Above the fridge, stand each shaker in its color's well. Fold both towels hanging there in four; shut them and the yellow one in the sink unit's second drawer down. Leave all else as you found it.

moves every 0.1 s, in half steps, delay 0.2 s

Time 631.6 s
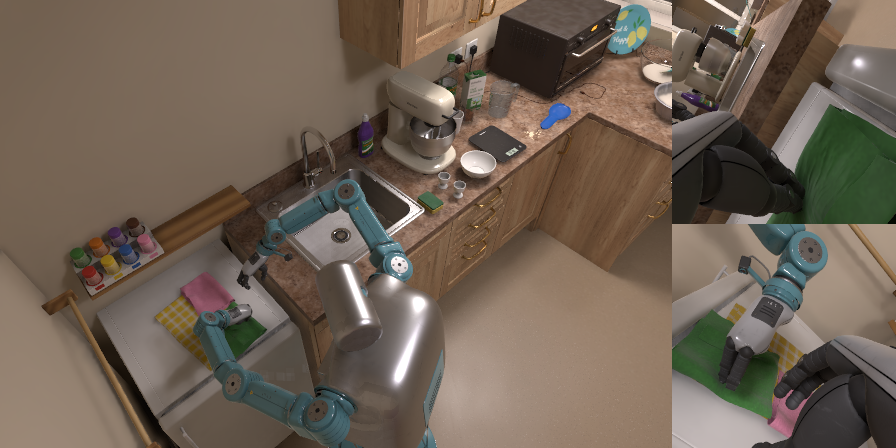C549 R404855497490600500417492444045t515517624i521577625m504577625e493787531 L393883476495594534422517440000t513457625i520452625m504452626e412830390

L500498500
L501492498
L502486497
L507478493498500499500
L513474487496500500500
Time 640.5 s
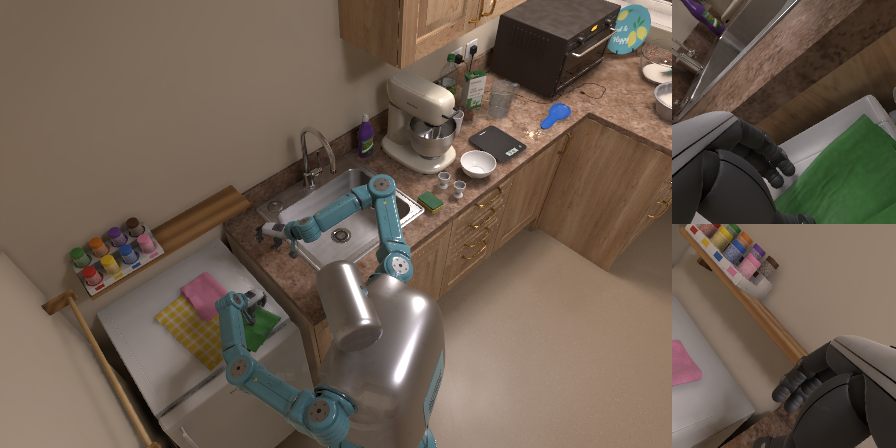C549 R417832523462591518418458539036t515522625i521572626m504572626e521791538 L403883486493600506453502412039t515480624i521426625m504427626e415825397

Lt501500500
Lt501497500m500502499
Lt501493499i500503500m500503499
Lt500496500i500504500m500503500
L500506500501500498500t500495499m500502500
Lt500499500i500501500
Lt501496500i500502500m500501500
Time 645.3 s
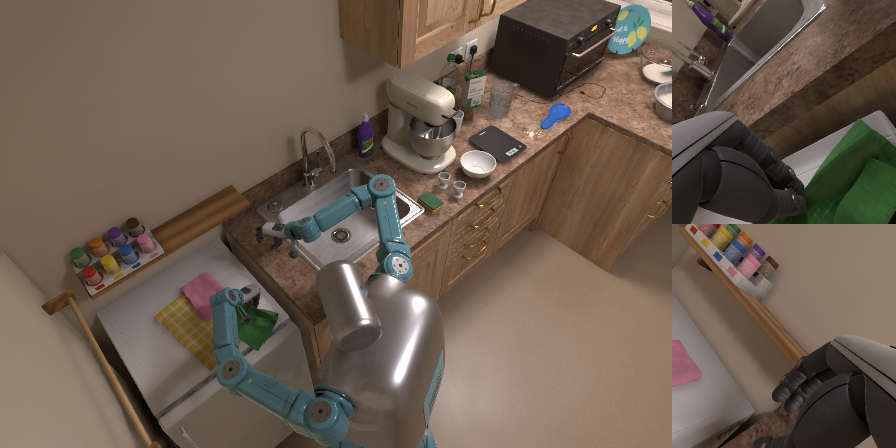C549 R417832523462591518418458539036t515522625i521572626m504572626e521791538 L401871483493600506453502412000t515461625i521448626m504449626e409818392

L499448487499496497500
L500448486500492496500
L502448489502490494500
L504448491502488494500e487470480
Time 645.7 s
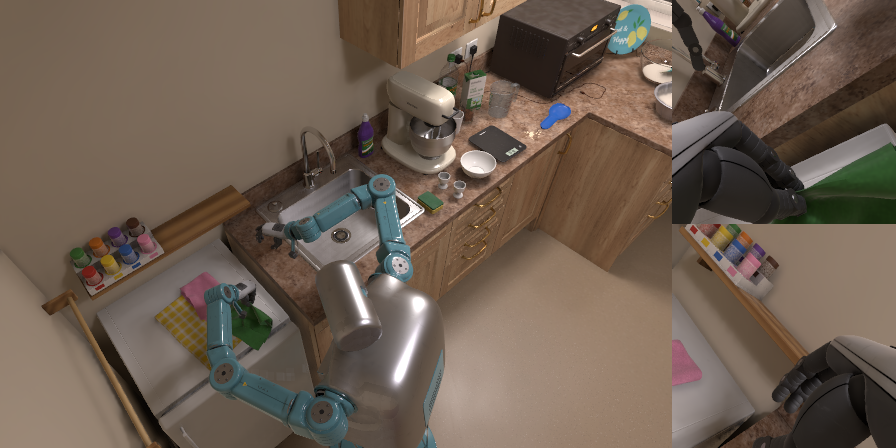C549 R417832523462591518418458538036t515522625i521572626m504572626e521791538 L400860480494600506454502411000t515461625i521448626m504449626e406813388

L507450490502488494500e489472481
L505448489502488494500e490472479
L504448491503488492500
L504454491502490494500
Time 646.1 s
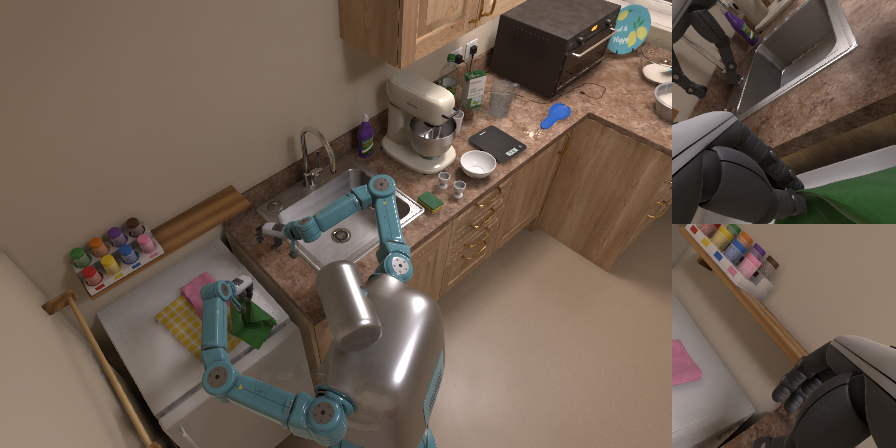C549 R417832523462591518418458539036t515522625i521572626m504572626e521791538 L401849477497600507462505408000t514461625i521448626m504449626e404808383

L503460492500490496500
L502470494500492496500
L502480497
L501492498
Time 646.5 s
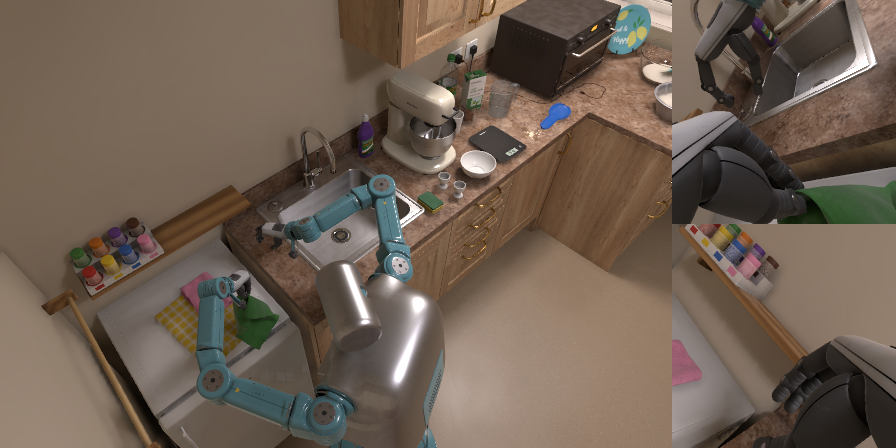C549 R417832523462591518418458538036t515522625i521572626m504572626e521791538 L402839476501600508470508405000t514461625i521448626m504449626e402803380

L501498498
hold
hold
hold
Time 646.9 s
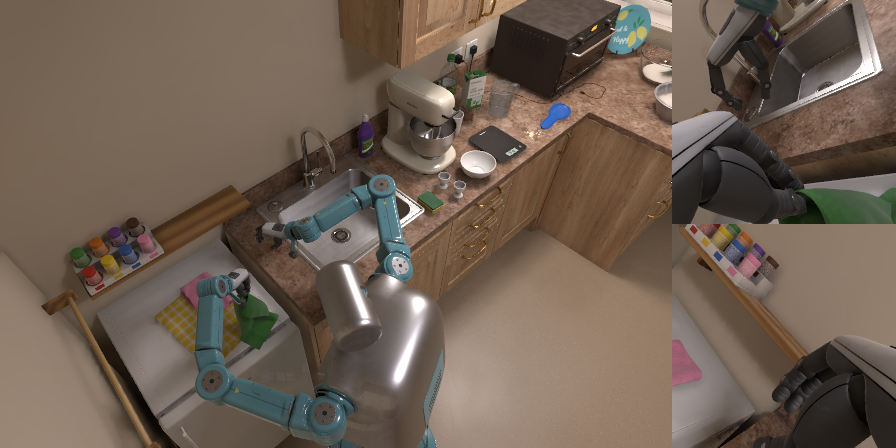C549 R417832523462591518418458539036t515522625i521572626m504572626e521791538 L402837475502600508472508404000t514461625i521448626m504449626e402802379

hold
hold
hold
hold
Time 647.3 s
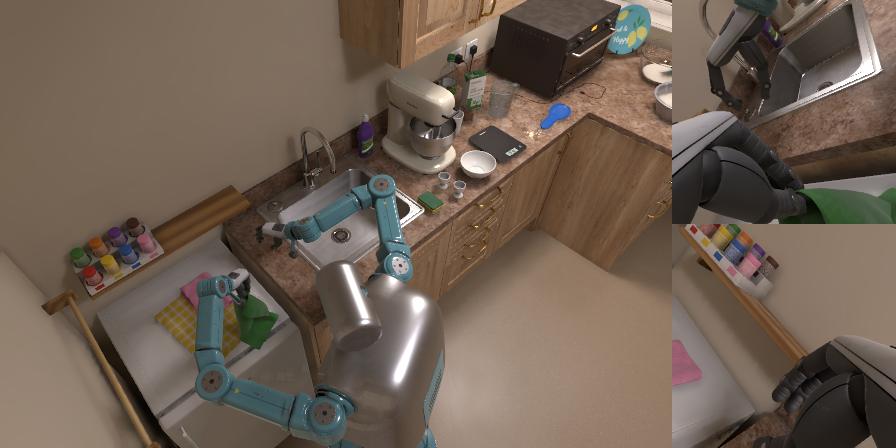C549 R417832523462591518418458539036t515522625i521572626m504572626e521791538 L402837475502600508472508404000t514461625i521448626m504449626e402802379

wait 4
R503502499500496500500
R507506497500488500500
R510512495500478500500
R514516493501470498500 L500500500500498500500
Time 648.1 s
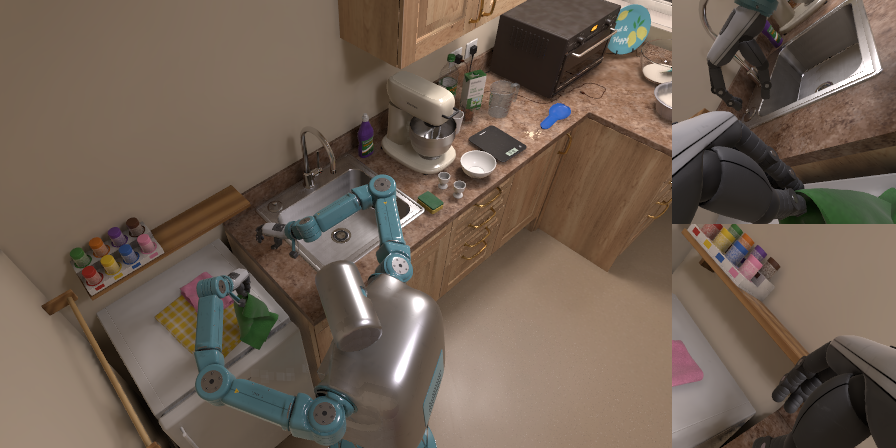C549 R417832523461591517417458537036t515522625i521572626m504572626e521791538 L402837475502600508472508404000t514461625i521448626m504449626e402802379

R514518493501468498500
R514518493499468497500
R514518493499468497500
R514516493501468498500
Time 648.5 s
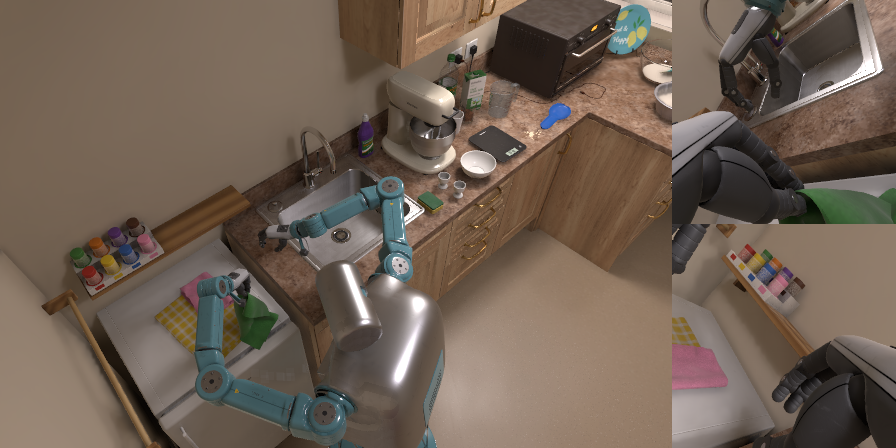C549 R420836521460591509411459518036t515522625i521572626m504572626e528794539 L402837475502600508472508404000t514461625i521448626m504449626e402802379

R514516493499468497500
R514516493498468499500
R513516491500466500500
R514518493501468498500
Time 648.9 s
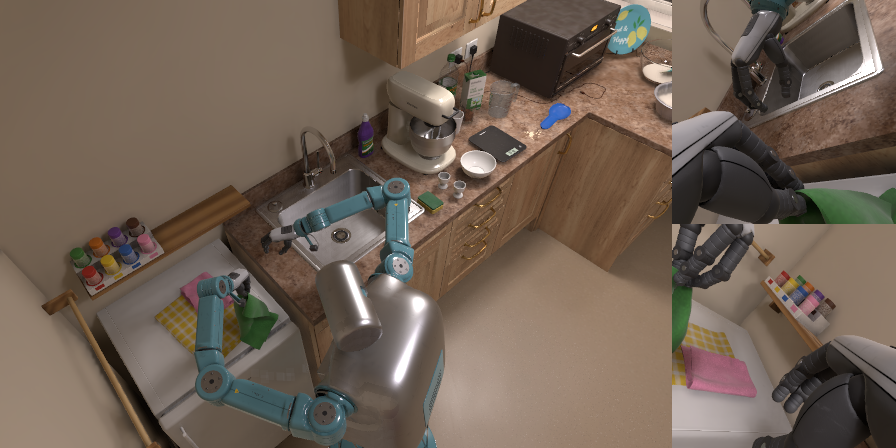C549 R423839519460592499408460496036t515522625i521572626m504572626e533796539 L402837475502600508472508404000t514461625i521448626m504449626e402802379

R513516494501468498500e502512501 Le501500498
R513516491499468497500
R514518490499466497500
R514516490501466498500
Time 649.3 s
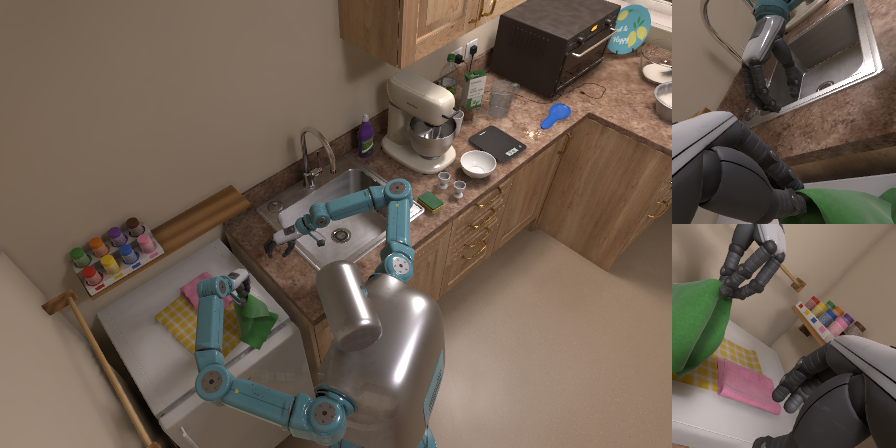C549 R426843517462592490411461475036t515522625i521572626m504572626e535797538 L402837475502600508472508404000t514461625i521448626m504449626e402802379

R511514490500470500500
R510512492500474500500
R508508495500480500500
R505504496500488500500
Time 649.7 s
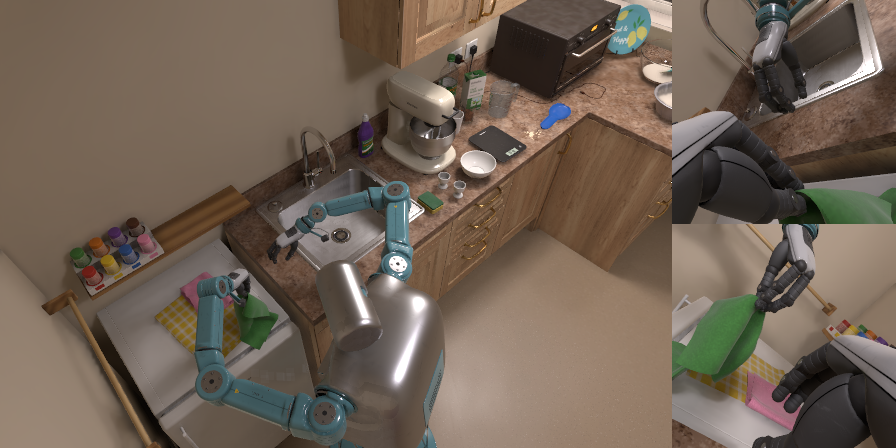C549 R429846515466592482419462456036t515522625i521572626m504572626e534800539 L402837475502600508472508404000t514461625i521448626m504449626e402802379

R502502497500494500500
hold
hold
hold
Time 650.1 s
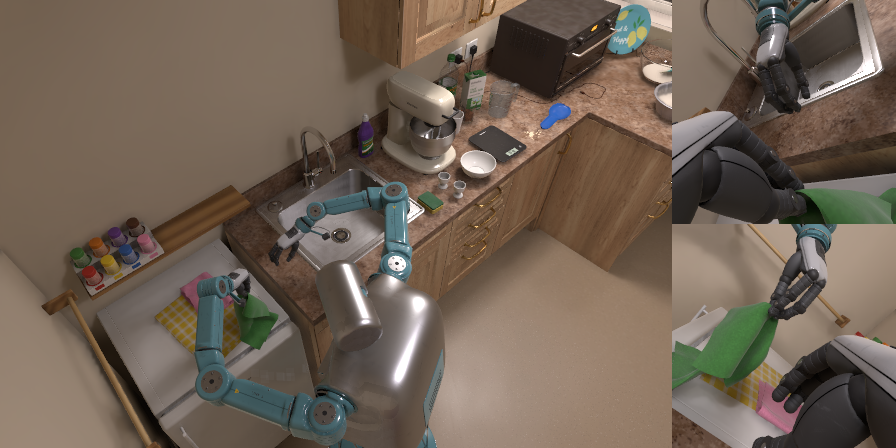C549 R429847514468592479423462449035t515522625i521572626m504572626e532801539 L402837475502600508472508404000t514461625i521448626m504449626e402802379

hold
R499498502498504496500t500498500i500502500m500502500 L498488499500496500500
R499494502494508494500t500492500i500507500m500507500 L496474495500490500500
R497488501491514492500t500488500i500512500m500512500 L494458491498482499500
R494486501488520490500 L492446490497476501500
R493484503486522489500 L490440489497472501500e501448484
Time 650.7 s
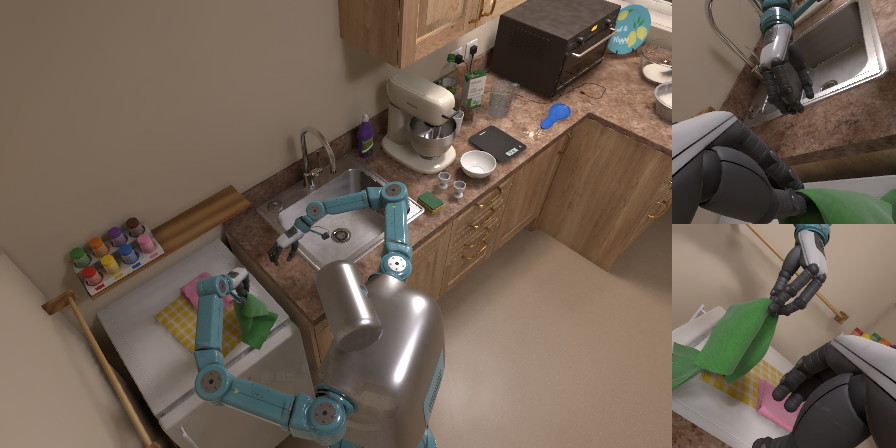C549 R429846514469593478421462452041t515519625i521575626m504575626e532800539 L402834475502600508476508403000t514461625i521448626m504449626e402800378

R493484503486522489500 L491440487498472499500
R494484501487522487500 L490440486498472499500
R494484501487522487500e500482500 L490440489499474502500
R494484501486522489500e500482500 L489446491499474502500
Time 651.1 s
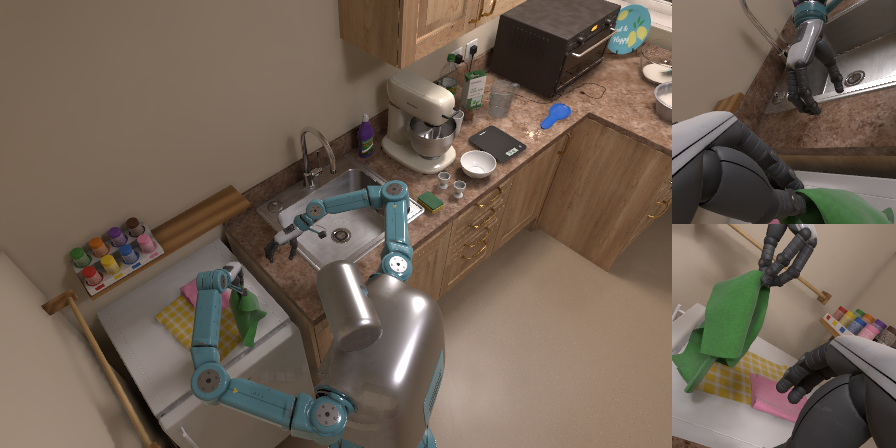C549 R428843514473593474412465469059t515510625i521584626m504584626e532799539 L400822472501600506495507400000t514461625i521448626m504449626e402790375

R496484502486522489500 L489452491498472499500
R496484502484522487500 L485466493498472499500
R494484501484522487500 L483478496500472500500
R494484501487522487500 L482484498499474502500
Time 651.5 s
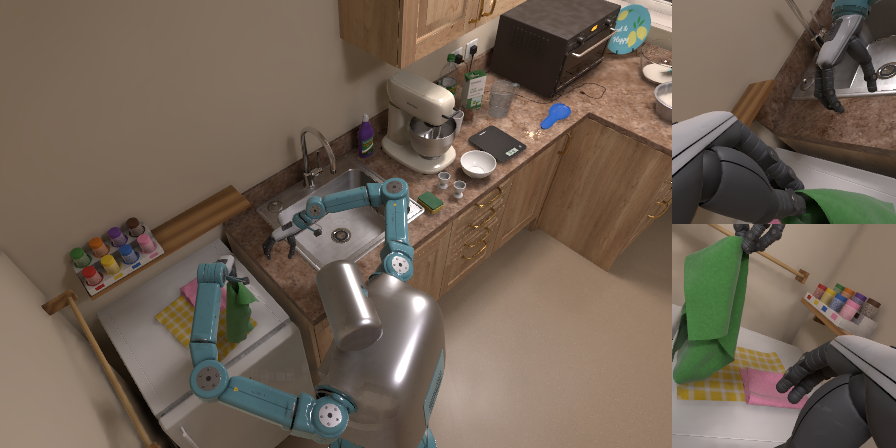C549 R428840514477592468405471487060t515510625i521584626m504584626e532795539 L398811470500600506515506401000t514461625i521448626m504449626e403782373

R494484501487522487500 L483486496499474502500
R493484500486522489500 L483486496500472500500
R489484498485522493500 L482486498500472500500
R486486496483522496500 L482488498500472500500
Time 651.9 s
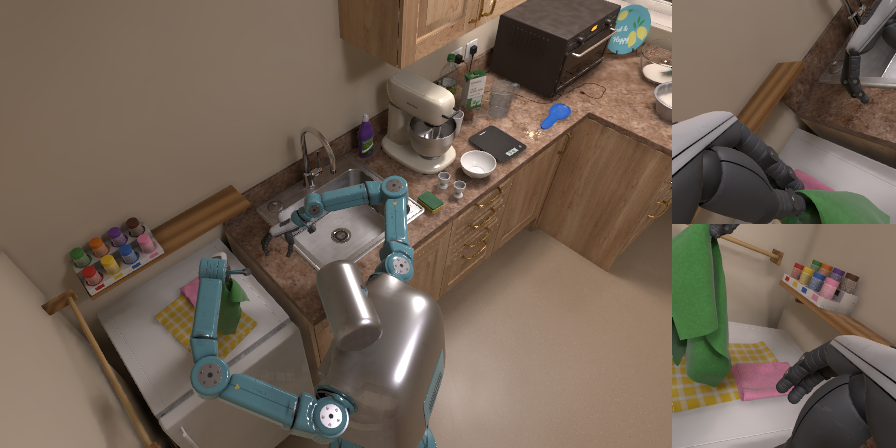C549 R426836515480590462402480505060t515510625i521584626m504584626e531793539 L394806469498600505534505406000t514460625i521448626m504449626e405777373

R481486493483522501500 L482486498500474500500
R478486490484522502500 L483486496502474501500e511476505
R478486490484524502500 L482486495499472502500
R479484489482524502500 L483486496500472500500
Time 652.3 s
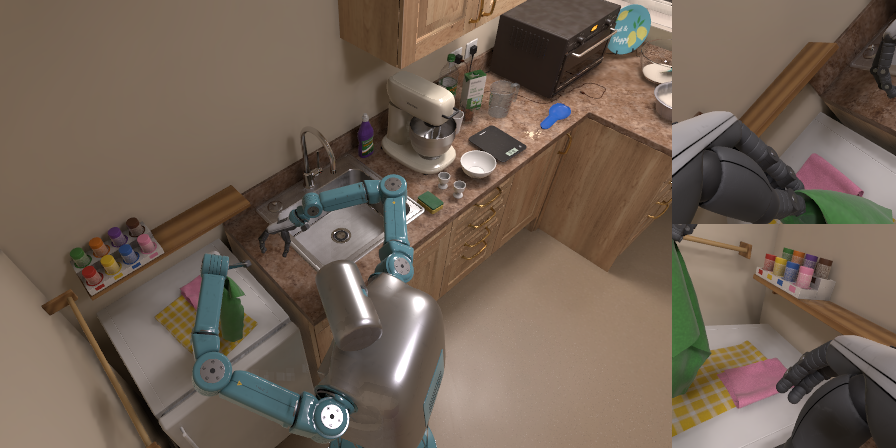C549 R423833513476586455404485523060t515510625i521584626m504584626e530791538 L390804468498600504553505415000t514460625i521448626m504449626e406774375

R480484490482524502500e494502501 L484486499500474500500
R479486491483524501500e492504502 L482488498500474500500
R478488490483524501500 L481486497499472502500
R478486490483522504500 L482486498499472502500
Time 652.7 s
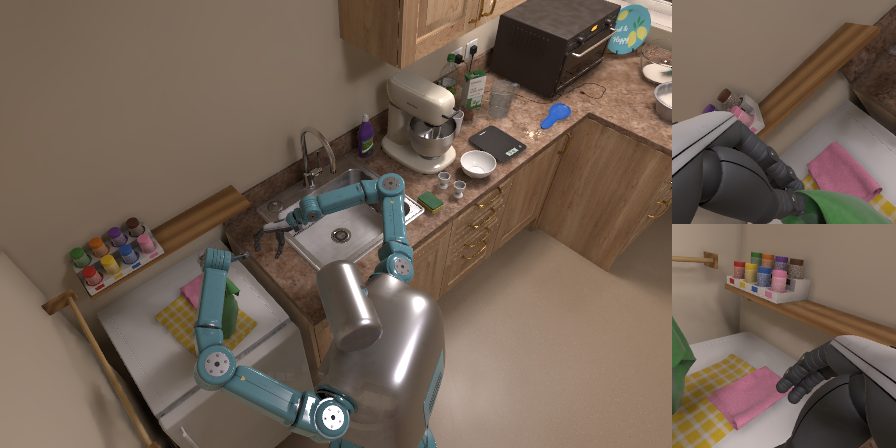C549 R418829511466580450410487541060t515510625i521584626m504584626e528790538 L386801468497600504569505428000t514460625i521448626m504449626e409770377

R479484489483522504500 L483486496500472500500
R479486489482524502500 L482486498500472500500
R479486489483524501500 L482486498500474500500
R480488490484522502500 L485488497500476500500
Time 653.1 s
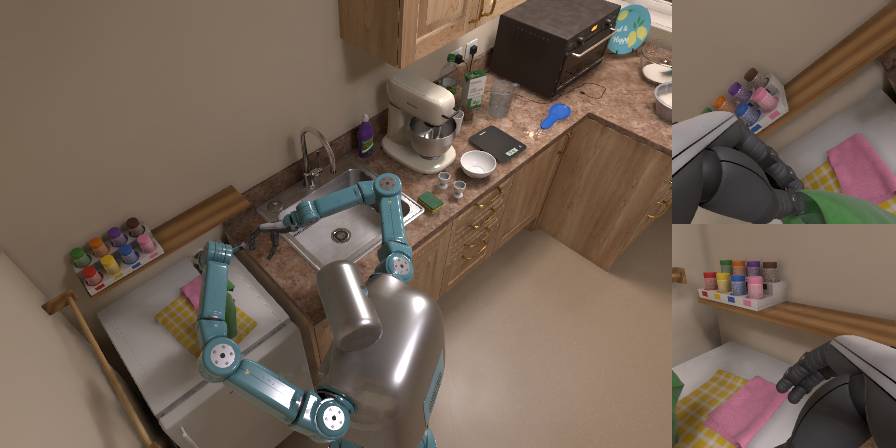C549 R413826509456573447418492557060t515510625i521584626m504584626e525790538 L382798467496600503582505443000t514460625i521448626m504449626e412767380

R484488492486518503500 L487490499502478501500
R487492494490514501500 L489492498501484503500
R492494497493508500500 L494496498499490502500
R497498498497504501500 L497498498
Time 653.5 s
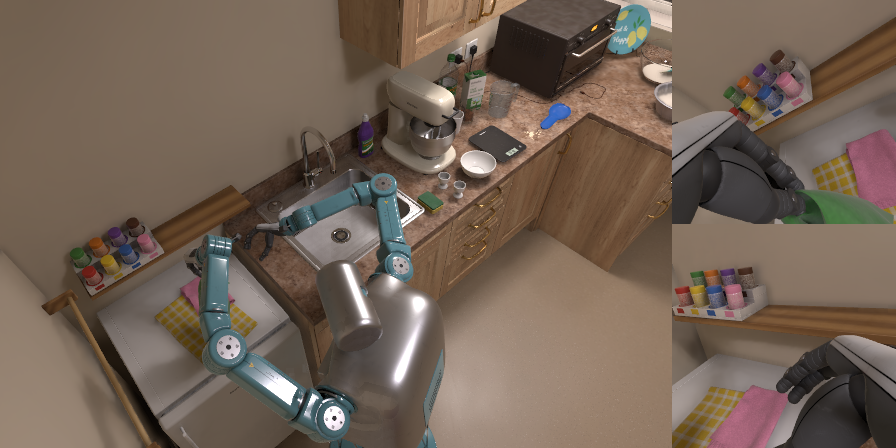C549 R409823507447566447428498569060t515510625i521584626m504584626e521789538 L379795467495600503591505459000t514460625i521448626m504449626e415766385

hold
hold
hold
hold
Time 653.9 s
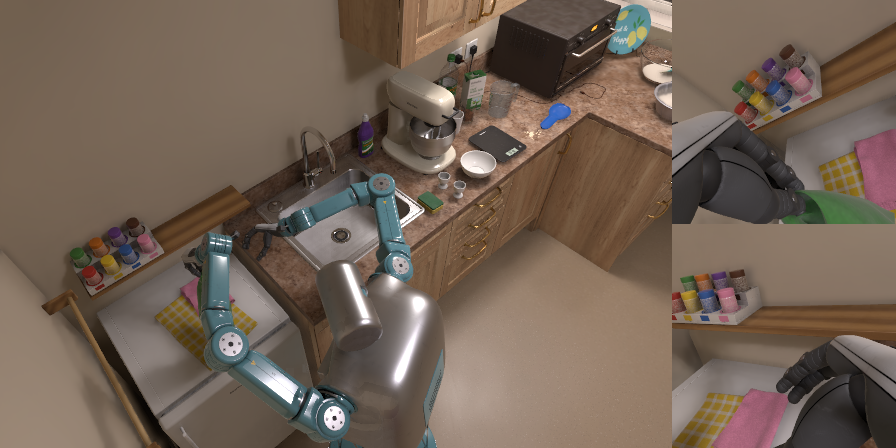C549 R408822506444564447431500572060t515510625i521584626m504584626e520789538 L378795466495600502593506463000t514460625i521448626m504449626e415765386

hold
hold
hold
hold
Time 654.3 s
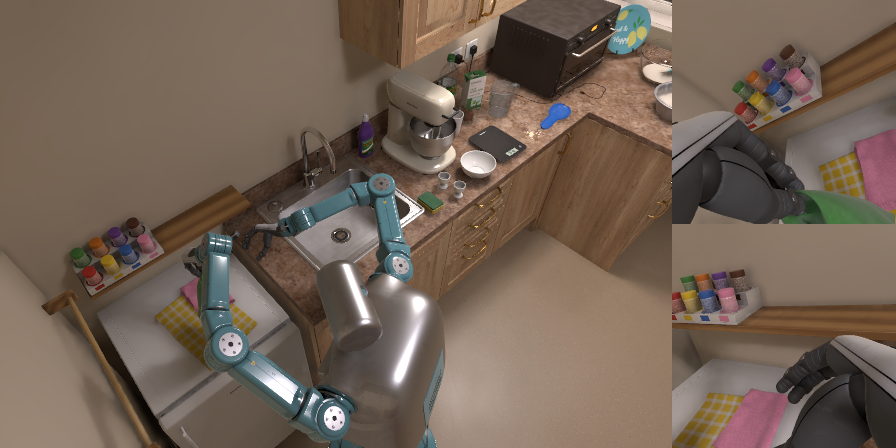C549 R408822506445564447431500572060t515510625i521584626m504584626e520789538 L378795466495600502593506463000t514460625i521448626m504449626e415765386

hold
hold
hold
hold
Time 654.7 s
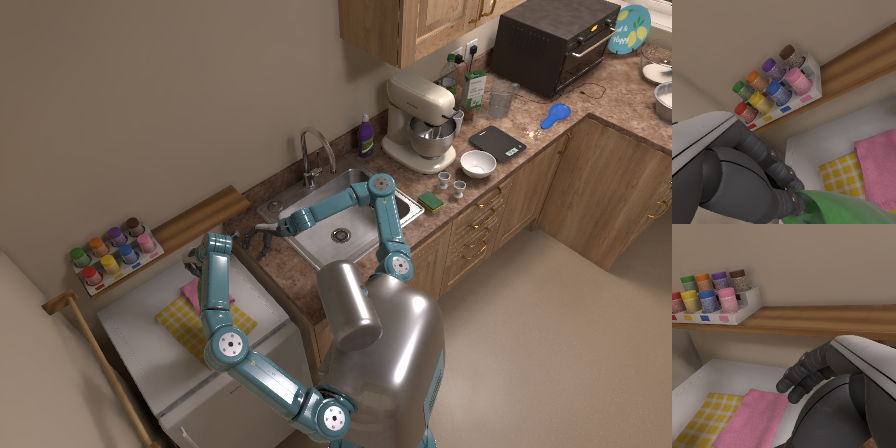C549 R408822506445564447431500572060t515510625i521584626m504584626e520789538 L378795466495600502593506463000t514460625i521448626m504449626e415765386

hold
hold
hold
hold
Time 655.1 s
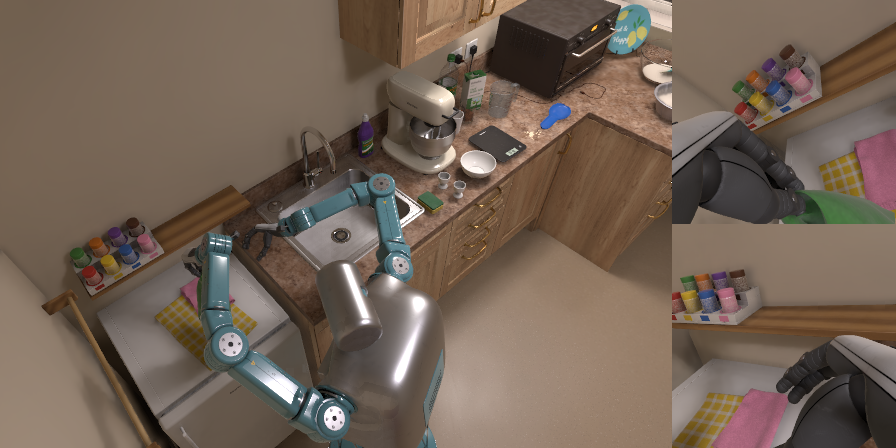C549 R408822506445564447431500572060t515510625i521584626m504584626e520789538 L378795466495600502593506463000t514460625i521448626m504449626e415765386

hold
hold
hold
hold
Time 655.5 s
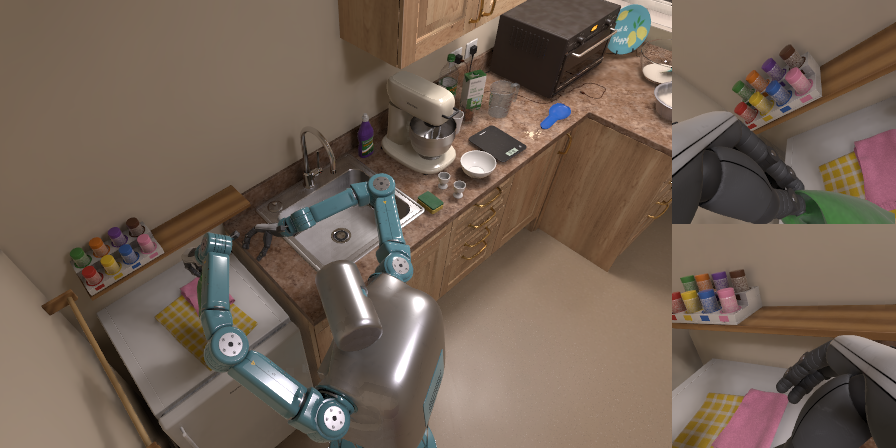C549 R408822506445564447431500572060t515510625i521584626m504584626e520789538 L378795466495600502593506463000t514460625i521448626m504449626e415765386

hold
hold
hold
hold
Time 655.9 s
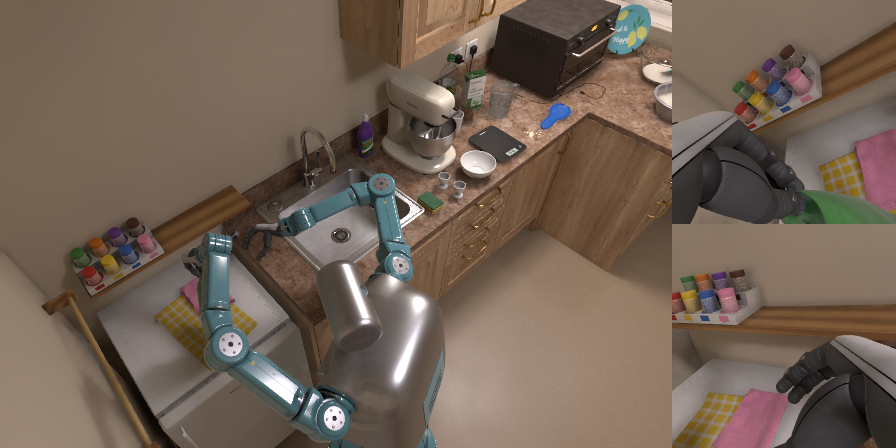C549 R408822506445564447431500572060t515510625i521584626m504584626e520789538 L378795466495600502593506463000t514460625i521448626m504449626e415765386

hold
hold
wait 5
R494500494499500502500t500505500i500496500m500495500 L500500500501496498500
R490500486498500506500 L500500500501490498500
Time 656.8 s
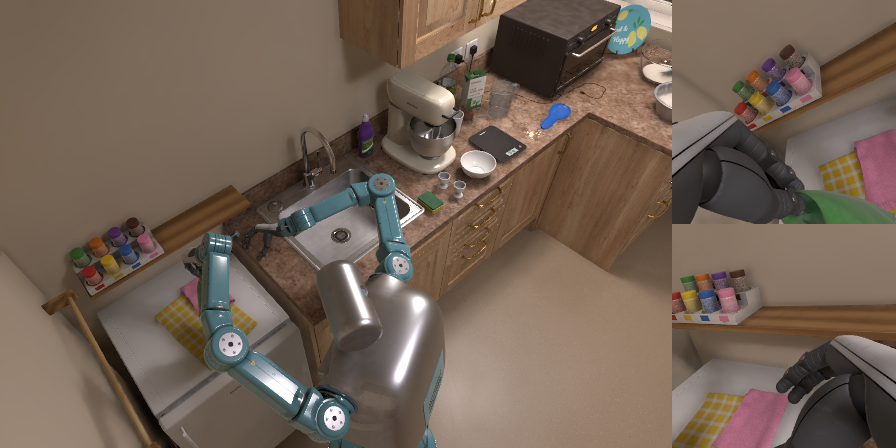C549 R408822506445564447431500572060t515510625i521584626m504584626e520789538 L378795466495600502593506463000t514460625i521448626m504449626e415765386

R482500479499500509500t500505500i500495500m500495500 L499500502500484500500
R477500473500500512500t500504500i500495500m500495500e475504498 L501500503499478502500
R475500469499500513500t500504500i500495500e472506499 L502500501500476500500
R473500468499500513500t500500499i500499500m500499500 L500500500500476500500
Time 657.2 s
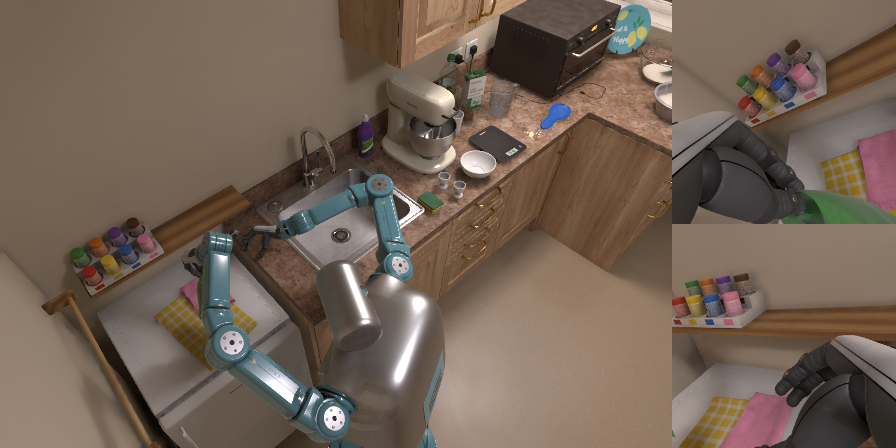C549 R405822504442562447431498572051t515514625i521580626m504580626e518790538 L378795466495600502595505469000t514460625i521448626m504449626e416765387

R475500469499502513500t500506499i500496499m500497499 L500498500500476500500
R475498469497502515500t500501500i500499500m500499500 L502498501500476500500
R475500469497500515500t500504500i500496500m500498500 L500500500500476500500
R474500471499500513500t500499500i500501500m500501500 L500500500500476500500
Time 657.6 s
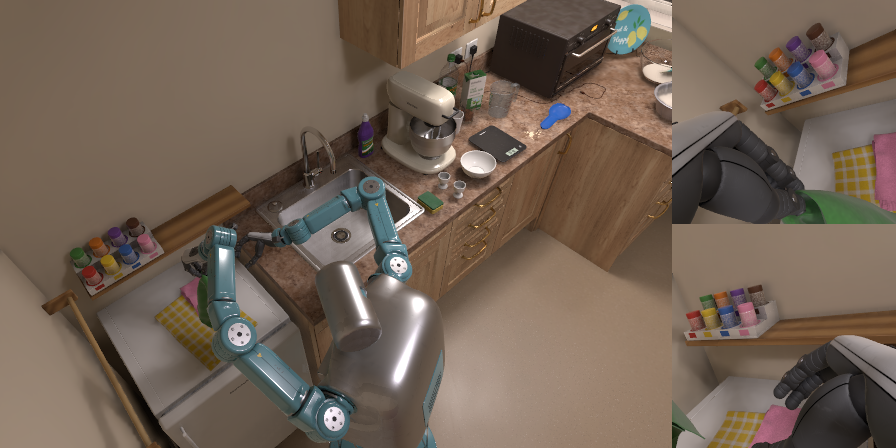C549 R399822497436556447432492573044t515517624i521576625m504576625e511792538 L378795467495600501599505487000t514460625i521448626m504449626e420765393

R472500470499500513500i500501500 L500500500500476500500
R475500469499500513500 L500500500499476502500
R477500473499500513500 L500502500497480501500
R479500477498500511500e473514490 L500500500500482500500
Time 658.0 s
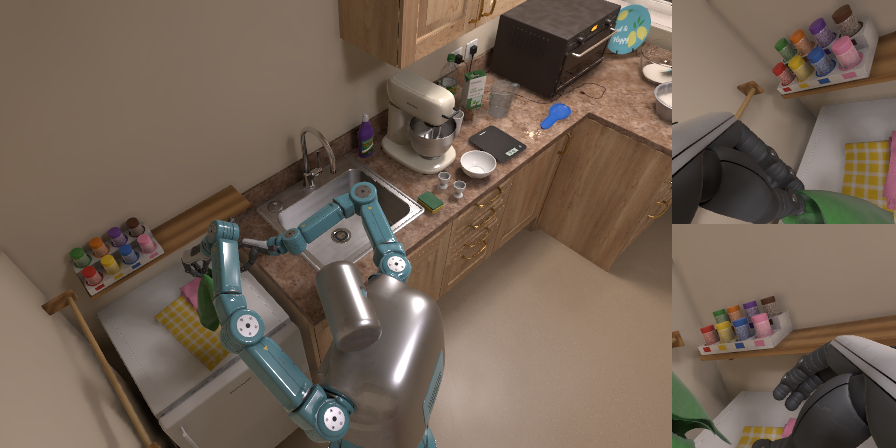C549 R393822491431548446433486573041t515519624i521575625m504575625e504798537 L378794467495600500600505505000t514460625i521448626m504449626e424766399

R485502483500502507500 L500500500500486500500
R491500487500500504500 L501500498500492500500
R496502495499500502500 L502502501500496500500
hold
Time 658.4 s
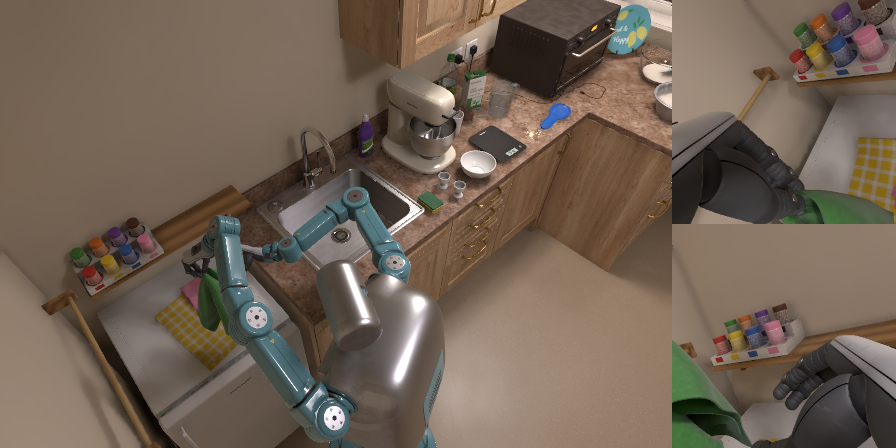C549 R389821486427542446435481573042t515518624i521575625m504576625e499801535 L378794466495600499598505518000t514460625i521448626m504450626e428768404

hold
hold
hold
hold
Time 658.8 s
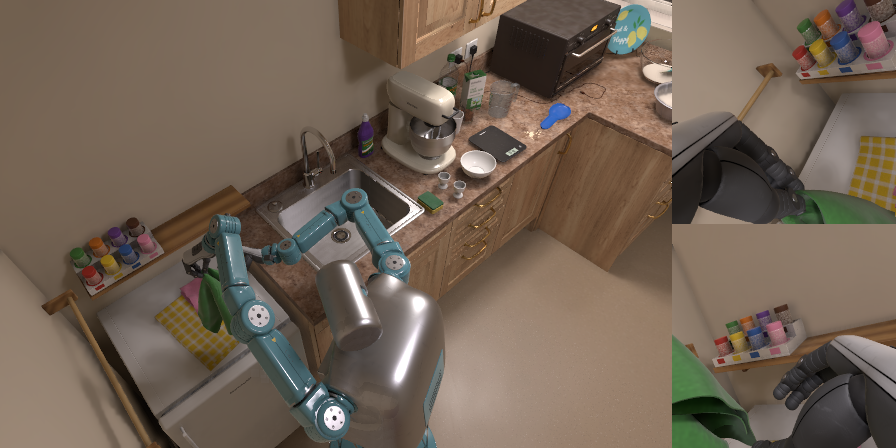C549 R388822485427542446435481573042t515518624i521575625m504576625e498802535 L378794467495600499598505520000t514460625i521448626m504450626e429768405

hold
hold
hold
hold
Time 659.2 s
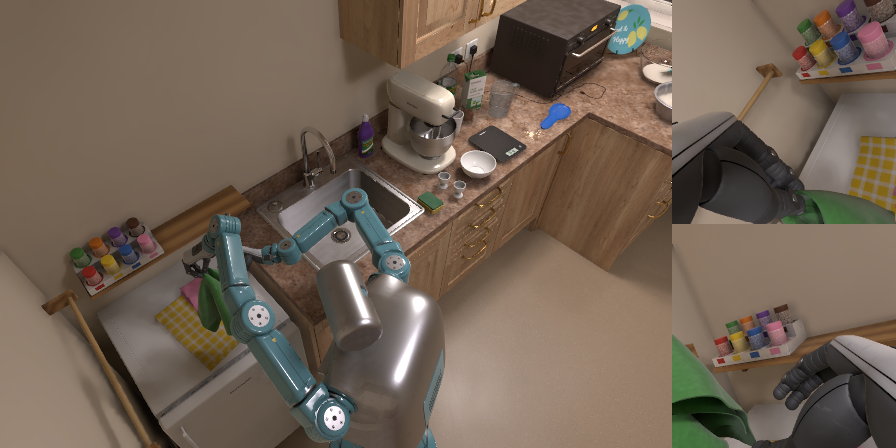C549 R388822485427542446435481573042t515518624i521575625m504576625e498802535 L378794467495600499598505520000t514460625i521448626m504450626e429768405

hold
hold
hold
hold
hold
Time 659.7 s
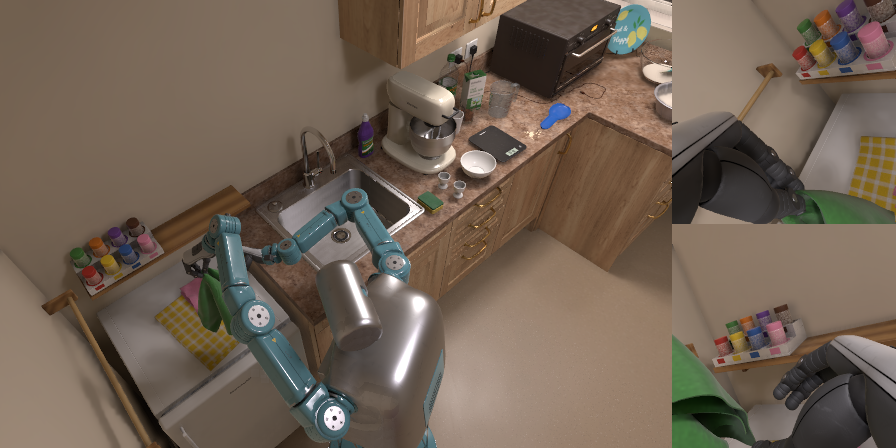C549 R388822485427542446435481573042t515518624i521575625m504576625e498802535 L378794467495600499598505520000t514460625i521448626m504450626e429768405

hold
R497506498
R491512496
R485520493
R482526491502500501500e483532494
R482528491e482538491
R480528494e482528491
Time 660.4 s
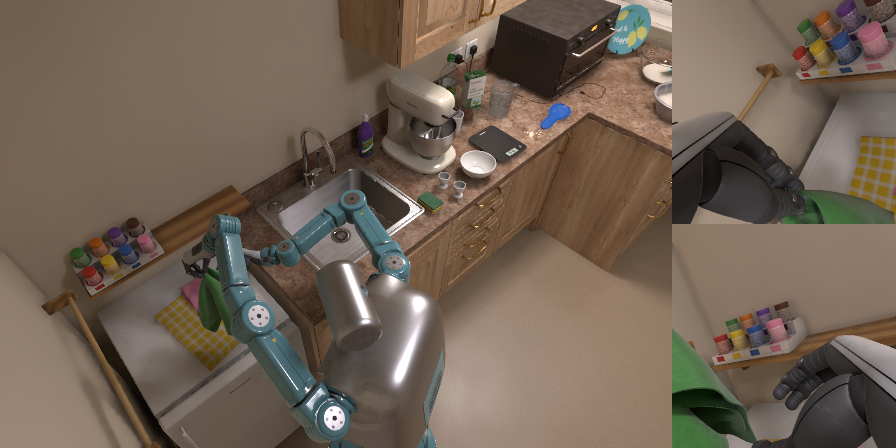C549 R387824484427542446435481573042t515518624i521575625m504576625e496803534 L378794467495600499598505520000t514460625i521448626m504450626e429768405

R479518489e480526487
R478514483e478528486
R475504479
R475496479
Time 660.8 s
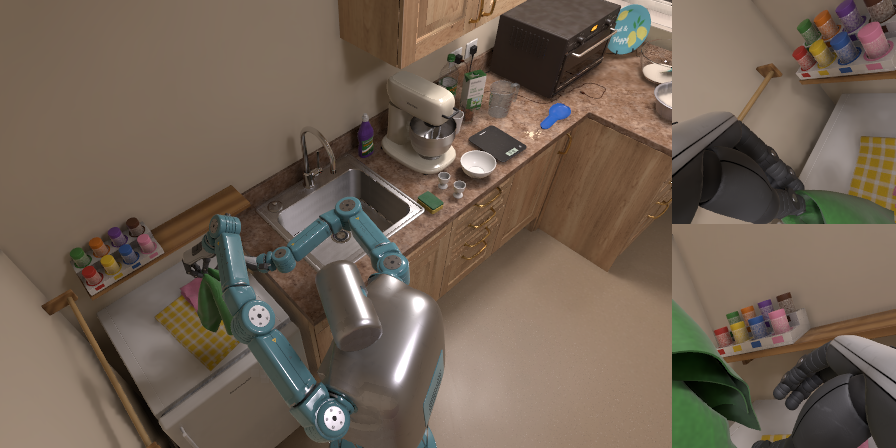C549 R382829482427542446435480573042t515518624i521575625m504576625e492810532 L378794467495600499598505520000t514460625i521448626m504450626e429768405

R477492480
R480492480 L500500500
R485494486
R491496492
